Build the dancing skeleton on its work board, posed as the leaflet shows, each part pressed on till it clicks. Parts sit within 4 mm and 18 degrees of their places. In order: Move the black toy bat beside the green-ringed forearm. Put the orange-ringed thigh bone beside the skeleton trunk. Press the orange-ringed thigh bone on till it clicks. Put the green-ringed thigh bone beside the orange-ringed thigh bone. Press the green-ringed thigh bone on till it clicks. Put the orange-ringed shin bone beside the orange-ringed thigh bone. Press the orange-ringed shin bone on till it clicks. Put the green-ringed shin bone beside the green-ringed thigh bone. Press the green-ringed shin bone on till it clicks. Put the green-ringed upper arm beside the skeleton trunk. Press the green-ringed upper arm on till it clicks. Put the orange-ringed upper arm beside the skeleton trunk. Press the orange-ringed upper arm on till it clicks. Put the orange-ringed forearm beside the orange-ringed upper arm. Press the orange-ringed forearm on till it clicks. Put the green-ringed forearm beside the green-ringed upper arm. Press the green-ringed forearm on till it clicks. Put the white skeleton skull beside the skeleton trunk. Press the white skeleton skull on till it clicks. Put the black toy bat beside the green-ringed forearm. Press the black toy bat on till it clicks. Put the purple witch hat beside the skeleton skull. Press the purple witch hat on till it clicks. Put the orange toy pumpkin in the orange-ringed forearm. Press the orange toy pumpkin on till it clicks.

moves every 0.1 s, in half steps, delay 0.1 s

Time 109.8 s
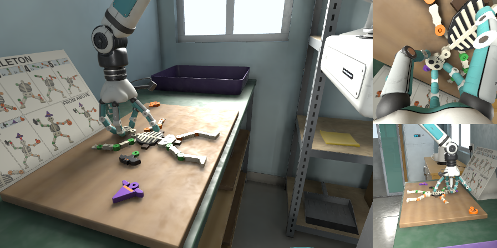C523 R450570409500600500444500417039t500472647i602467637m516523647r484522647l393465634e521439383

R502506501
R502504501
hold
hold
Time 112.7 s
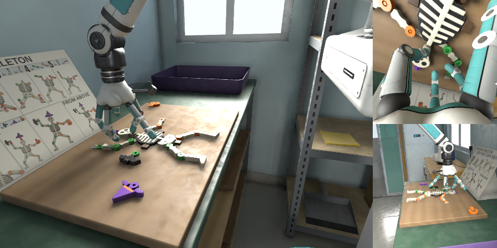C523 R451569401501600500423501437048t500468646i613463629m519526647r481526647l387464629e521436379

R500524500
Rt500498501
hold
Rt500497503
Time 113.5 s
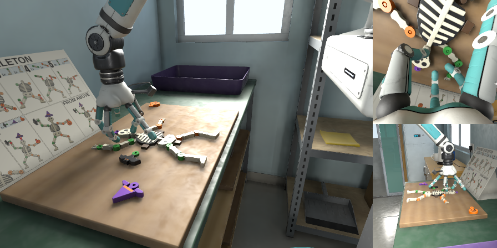C523 R450569401502600501423502437049t500467647i613463629m519526647r481526647l387464629e521437379

R504474499t500496502m501502500r499501500
R511468487499494502500t500496499m503504500r497504500
R517470471501486502500t500495498m504506500r495506500
R529472443500476500500
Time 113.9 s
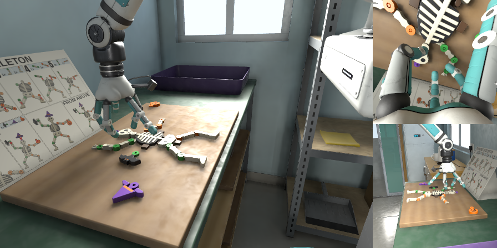C523 R452564398500600500425500434055t500463648i613463629m521528647r480528647l387464629e523433378

R538474418500466500500
R544490406500462500500
R545508410500464500500
R532518434498472501500
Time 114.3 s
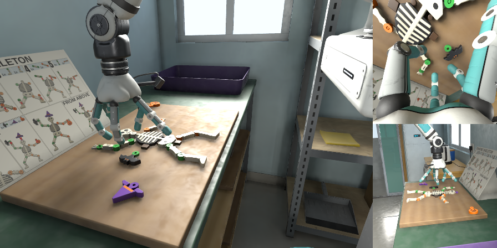C523 R460561380500600501444501417064t500460647i613463629m523532647r476532647l387464629e528424369

R519518462498482501500
R511512485
hold
hold
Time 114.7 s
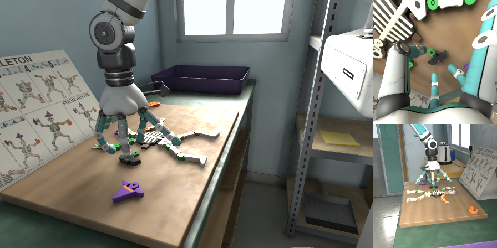C523 R463565373500600500453500412064t500460647i613463629m523532647r476533647l387464629e528423365

hold
R502514499t500501500m499499500r501499500
R502528499t500504499i498501502m498497499r502497499l503501503
R502528499t500502500i500501500m499499500r501499500l500499500
R502520501500500500500t500502499m499498499r501498499l500500501
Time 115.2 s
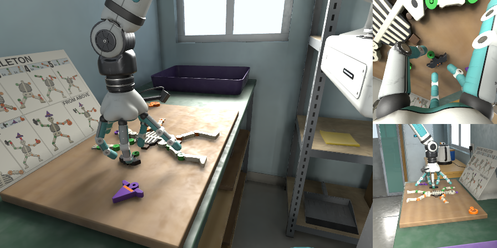C523 R463569373500600500453500412060t500462646i612463630m522531646r477531646l388464630e526425365

R502512501t500500501i501500499m500500501r500499500l499499499
R502506501t500501500m499499500r501499500
R501502502t500504500m497497500r502497500
Rt500505500m497496500r503497500
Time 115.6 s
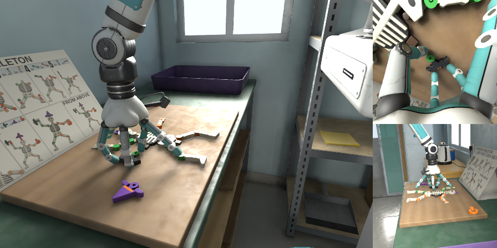C523 R463571373500600500453500412057t500464647i613464629m521530647r478530646l389463631e525428365

Rt500505500m497496500r503497500l498500498
Rt500505500m497496500r503497500
Rt500505500m497496500r502497500
Rt500499500m500499500r502496500
Rt500503499m499497499r500499500l498499498
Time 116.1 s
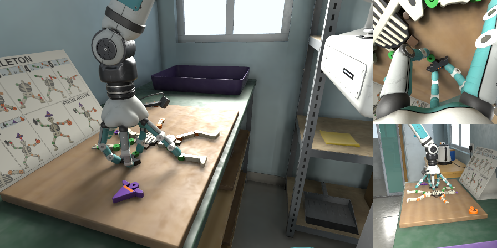C523 R463571373500600500453500412048t500469647i613464629m519526647r481527647l390464632e525428365

Rt500504498i496501504m498496498r501498499l500500499
R502494499t500506498i494502505l501500501
R502486499l502501502
R502478501i496501503l501500501
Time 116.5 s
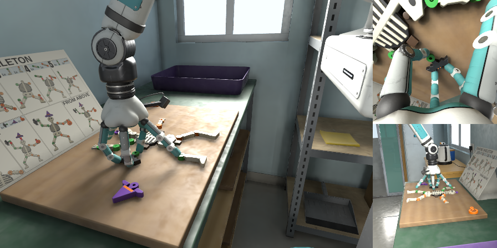C523 R463571373500600500453500412048t500468647i610464632m519526647r481526646l392465633e525427365

R503474503i495501504
R489472507500496500500
R472474513500492500500
R445478527500484500500
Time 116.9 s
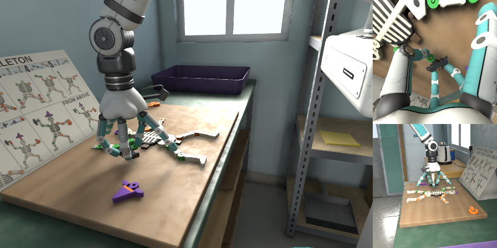C523 R461565373500600500455500411048t500469647i604466637m519526647r481526646l392465634e527425365

R423482539500478500500
R412498544500476500500
R416514543500476500500
R438522533500482500500
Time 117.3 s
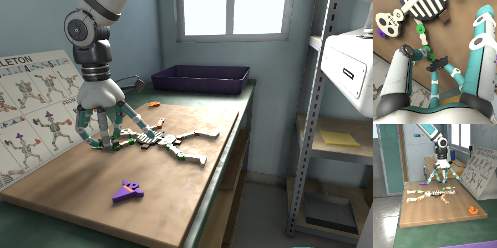C523 R444564382501600500470500405048t500469647i603466638m518526647r481526646l392465634e519437370

R464520520501488502500
R486512508
R499502502
hold
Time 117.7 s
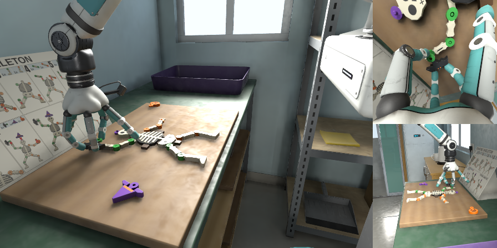C523 R436568385501600500478500402048t500469647i603466638m518526647r481526646l392465634e516443371

hold
R502502501
R502506501
R502506501
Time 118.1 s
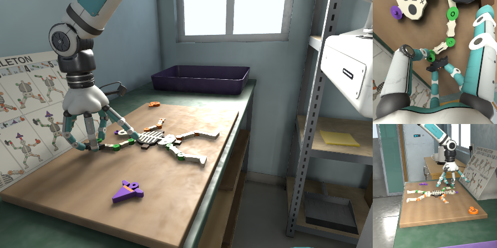C523 R436568385500600500478500403048t500469647i603466638m518526647r481526646l392465634e516443371

R502506501r502498499l501501501
R502506501
R502506501
R502506501
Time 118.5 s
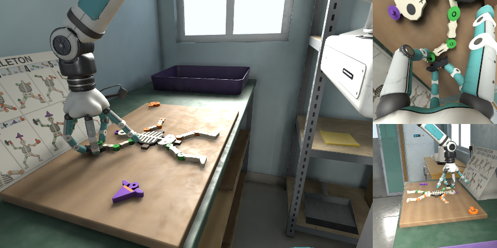C523 R436570385500600500478500403048t500469647i603466638m519526647r481526646l393466635e515444371

R502504501
R502502501
hold
hold
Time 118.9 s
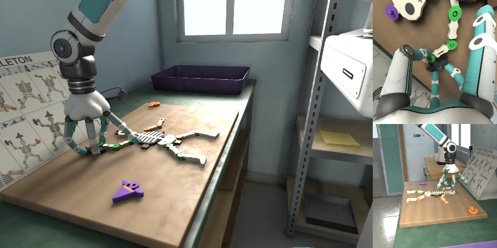C523 R436571385500600500478500403048t500469647i603466638m519526647r482526646l393466635e515445371

Rt500503499m498497499r501498499
Rt500501500m499499500r500499500
Rt500499500m500501500r500501500
Rm501501500r500501500
Rt500499500r499501500
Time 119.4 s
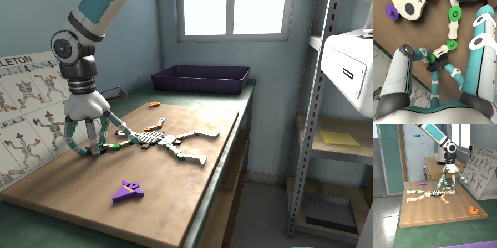C523 R436571385500600500478500403049t500468647i603466638m519527647r481527646l393466635e515445371

Rt500499500m501501500r499501500
Rt500497500m502502500r498502500
Rt500496500m502503500r498503500
Rt500496500i504499497r498502500l498499498
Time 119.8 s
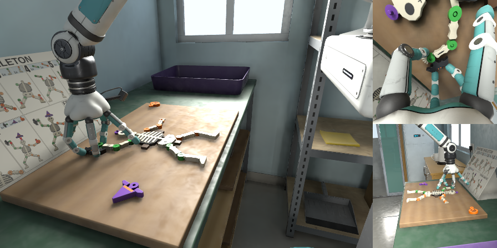C523 R436572385500600500478500403055t500465647i603466638m521529647r480529646l393466635e515445371

Ri507498494m501501500l496498496
R502494501i508498493l495498495
R502482501i507498494
R501470498l497499497
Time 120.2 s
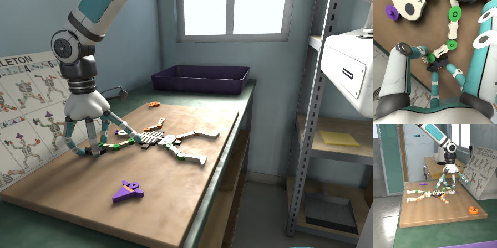C523 R436571385500600500478500403058t500463647i609465632m521530647r478530647l390464631e515445371

R497476480
R495492464
R497502474
R500508492
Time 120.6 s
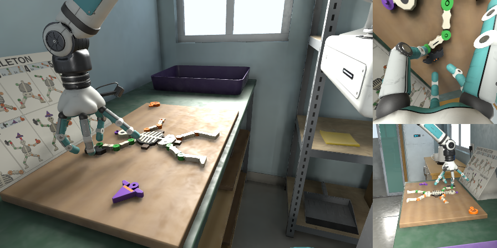C523 R435568380500600501478501403058t500463647i612464630m521530647r478530647l388463629e516443368

R502512501
R502514501
R502518501
R502522501
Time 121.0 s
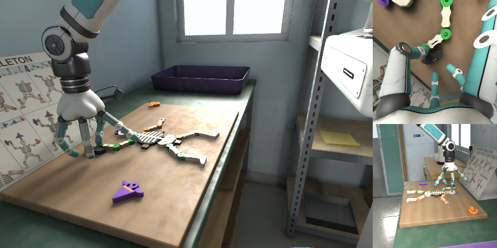C523 R435569380500600501477501403057t500464646i612464630m521530647r478530647l388463629e515444368

R504522499
Rt500497502
hold
Rt500496502
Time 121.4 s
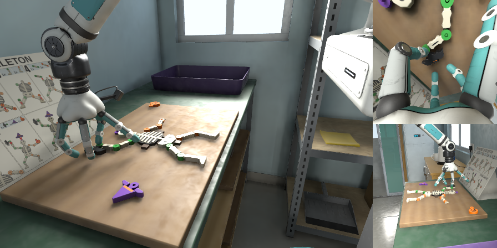C523 R435570380500600503477503403057t500465645i612464630m521530647r478530647l388463629e515445368

R504518499t500496503
R504506499t500495503
R504494499
R504482501t500495503
R506472500496502501500t500495502m501501500r499501500
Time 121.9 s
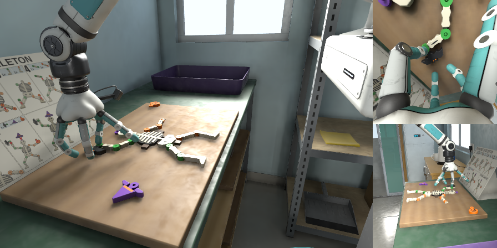C523 R435569380500600502477502403058t500463647i612464630m521530647r478530647l388463629e515444368

R513472493496510501500t500496499m503504499r497504500
R520478480498522501500t500496498m504505499r496505500
R535480460500542500500t500498498
R549478442500560500500
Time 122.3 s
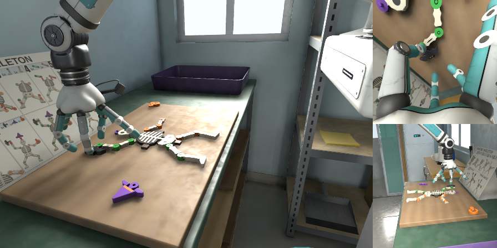C523 R437564378500600500469500405067t500457647i612464630m524533646r476533647l388463629e517439367

R556480436500568500500
R556484438500568500500
R556490438498568501500
R556496436498570501500
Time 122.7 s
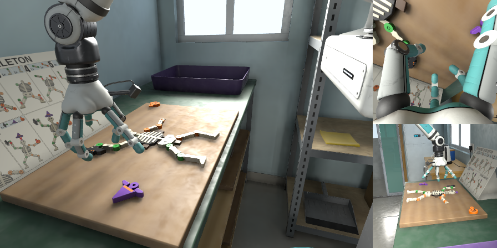C523 R448561365500600501428500431071t500456646i612464630m525535646r474535647l388463629e523428360

R556500436500570500500
R556504436499570498500
R556510438498570499500
R553516441498566501500
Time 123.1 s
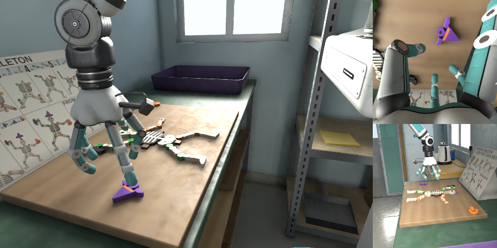C523 R460561350500600501403500477071t500456646i612464630m525535646r474535647l388463629e529422353

R540514455500548500500
R526512473500530500500
R514506490498514501500
R506500498
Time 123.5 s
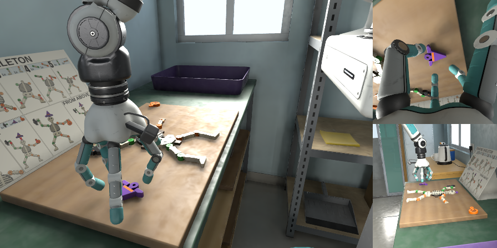C523 R469564340500600501401500515071t500456646i612464630m525535646r474535647l388463629e531421348

hold
hold
R501514504
R502528506t500504499i498500501m499498500r502497499l502501502
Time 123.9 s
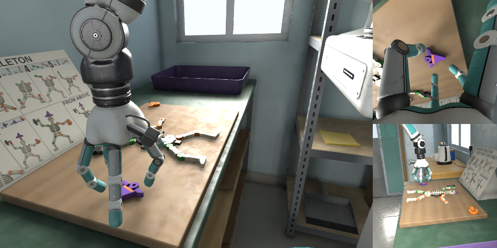C523 R469565339500600500401500516071t500456646i612464630m525535646r474535647l388463629e530421348

R501528504t500501500i500500499m500499500r501499500l499500500
R502520501500500500500t500501500i501500499r501499500
R502512499t500502500i498501502m499498500r501498500l503501503
R502506499t500502500i501500499r501498500l500499500
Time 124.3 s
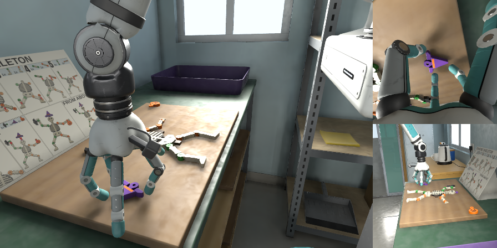C523 R469570340500600500401500517069t500458646i612464630m525534646r475534646l387463629e527424348

R502502501t500504500m497497500r503496500l500500499
Rt500504500m497497500
Rt500504500m498497500r503497500l499500499
Rt500504500m498497500r503496500
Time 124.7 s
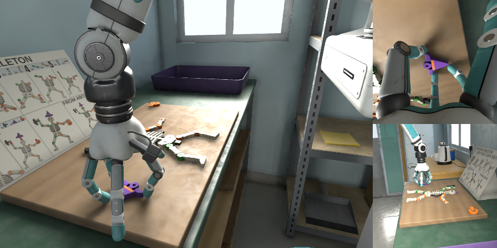C523 R469571340500600500401500516061t500462646i612464629m523532646r478531646l388464630e527425348

Rt500504500m498497500
Rt500499500m501501500r502496500
Rm501501500r503496500
Rr503495500
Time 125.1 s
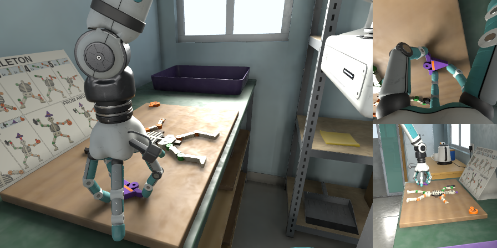C523 R469571340500600500401500516057t500463647i613464629m522531646r480528647l387463629e527425348

hold
Rr503495500
Rr503495500
Rr503495500
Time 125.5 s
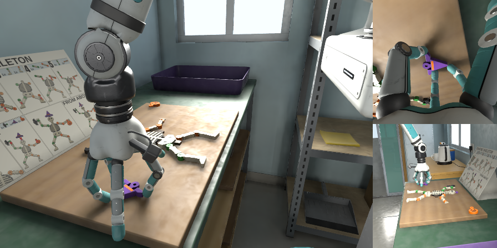C523 R469571340500600500401500516054t500462646i613464629m523531646r484523647l387463629e527425348

Rt500502500m499499500r501499499
Rt500504499i499500502m498498499r501498498l504501504
R502494501i498501503l506502505
R502486501t500504499i496501504m499498500r501497499l506502505
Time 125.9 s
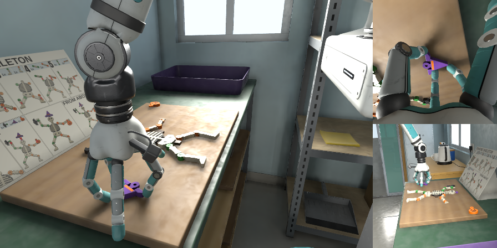C523 R469571340500600500401500516052t500463647i613463629m522530646r484522647l388464630e527425348

R502478501i494502505
R501474504500502500500l505502504
R494476518500510500500i495501504
R487482538500520500500i495502504m499498499l504501503
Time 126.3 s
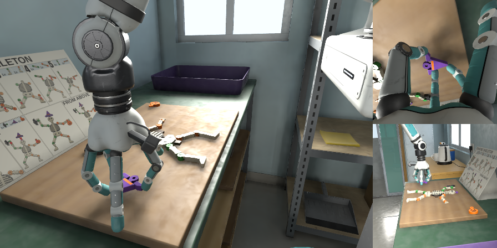C523 R469567341500600500402500518052t500463646i607465634m521530647r484522647l395466636e529422348

R471482572500536500500
R459480604500550500500
R454484617500558500500
R455488619500560500500
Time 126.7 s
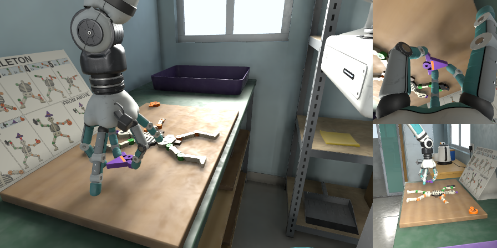C523 R461563358500600500412500547051t500463646i603467638m521530646r484522647l398466638e528423356

R452492618500560500500
R454498617502558501500
R454504617502558501500
R452508618501558502500
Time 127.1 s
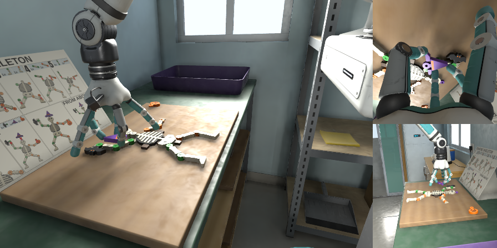C523 R451563384500600500442500581051t500463646i602467638m521530646r484522647l398466638e524429369

R452514618501558502500
R457516612502556499500
R468516585502542499500
R483512552501526502500
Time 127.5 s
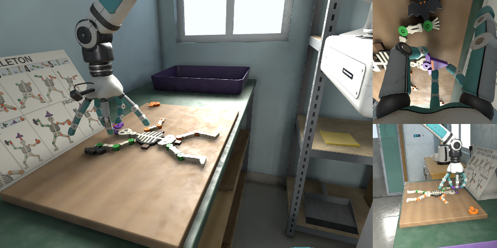C523 R440567411501600500484501599051t500463646i602467638m521530646r484522647l398466638e518445383

R493506522501512502500
Ri499500500m500498500r500496499
hold
hold
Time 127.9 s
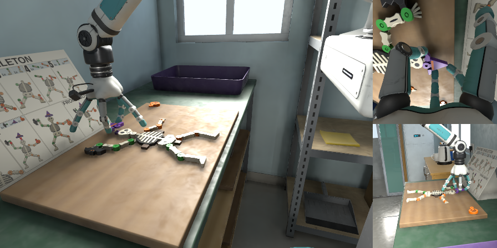C523 R439568414500600500489500599051t500463647i602467638m521530646r484522647l398466638e518448385

R499502496502492501500
R497504495501488502500
R497506497500492500500
R500506500
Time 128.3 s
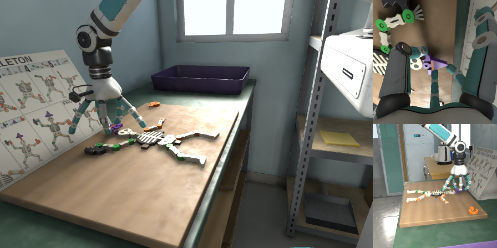C523 R438569413500600500484500599051t500463647i601467638m521530646r484522647l398466638e517448384

R502508499
R502506501
R502506501
R502504501
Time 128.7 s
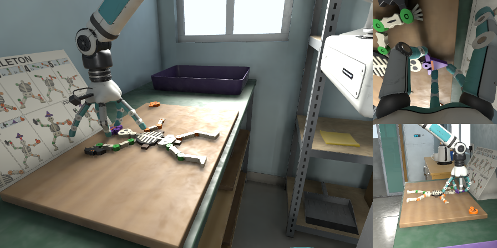C523 R438571413500600500483500599051t500463647i601467638m521530646r484522647l398466638e517449384

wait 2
Rt500503499r501498499
Rt500501500m500499500r500499500
Rt500499500m500501500r499500500
Rm501501500r499501500
Rt500499500m501501500
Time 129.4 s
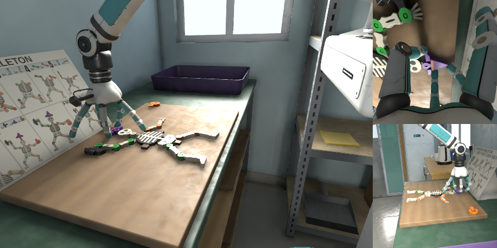C523 R438571413500600500483500599053t500461647i601467638m521530646r483522647l398466638e517450385

Rt500499500m501501500r499501500
Rt500497500m502503500r498503500
Rt500496500r498503500
R502498499t500498500i505498497m501501500r496505500l495499497
Ri508497495r495507500l493498494
